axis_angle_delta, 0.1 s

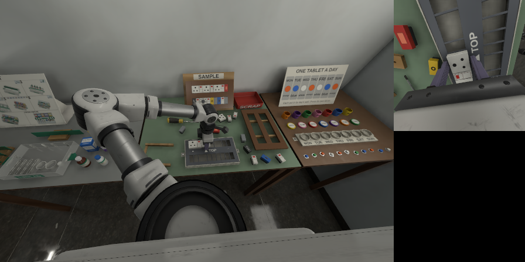R 622 -82 45, 0 0 -100, -100 0 0, 52. Base. Head -4 53. Camera 244 -6 650, 61 -5 -79, -8 -100 0

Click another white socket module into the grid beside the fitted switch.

position: 0.0 0.0 0.1; gripper: 5.9
base: 0.0 0.0 0.0
head: -0.1 0.0
